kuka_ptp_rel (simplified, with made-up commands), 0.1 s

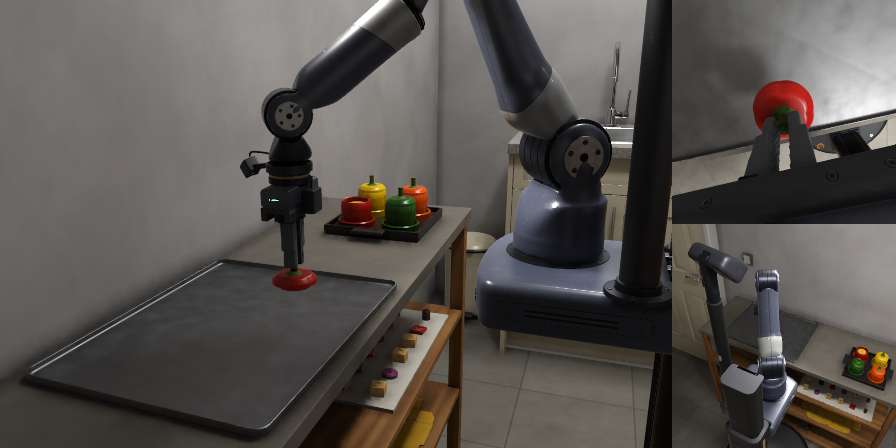R joints -33 37 90 0 53 31, 431 245 134, 0 0 -100, 3 -100 0, 12. Torso joints 580. Base. Camera -5 1082 461, 38 -88 -28, -92 -39 -3

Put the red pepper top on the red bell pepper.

PTP_REL {A1 3.25, A2 -1.11, A3 1.27, A4 0.13, A5 -0.17, A6 -4.01}
GRIP(9.4)
